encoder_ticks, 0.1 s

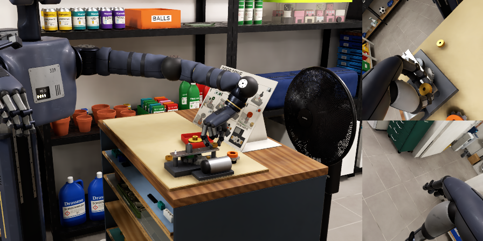R joints 3 113 15 121 97 -62 39, 455 -354 306, 0 0 -100, 100 0 0, 96, tips 15 -12 123, 21 106 124, 4 106 125, -13 107 122, -28 104 102. L joints 85 33 -91 38 121 -106 -123, 587 306 94, 0 0 -100, 67 74 0, 17, tips 19 -31 124, 25 -63 125, 5 -62 125, -10 -43 56, -22 -42 51. Torso joints 663. Base. Camera 1283 -883 590, -55 78 -29, 82 58 0
2079,3338,2216,3422,3148,1342,2492,96,15,-12,123,21,106,124,4,106,125,-13,107,122,-28,104,102,3017,2418,1011,2486,3420,842,645,17,19,-31,124,25,-63,125,5,-62,125,-10,-43,56,-22,-42,51,663,0,0,2048

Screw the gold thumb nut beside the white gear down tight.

2078,3338,2217,3421,3148,1343,2491,96,15,-12,123,21,106,124,4,106,125,-13,107,122,-28,104,102,3018,2416,1010,2483,3418,841,643,2,12,-50,117,23,-53,122,6,-53,121,-10,-43,56,-21,-41,52,663,0,0,2048
